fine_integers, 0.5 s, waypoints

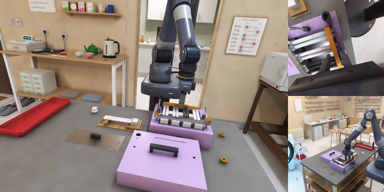R 391 140 973, -1 0 -100, -100 -1 1, 34. Base. Camera 1094 84 1290, -91 -16 -39, -20 98 6
39094,13984,97264,22230,-22099,-13,3409,0,0,0

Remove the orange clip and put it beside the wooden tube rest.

39116,13927,97167,22224,-22093,-10,709,1,3,0
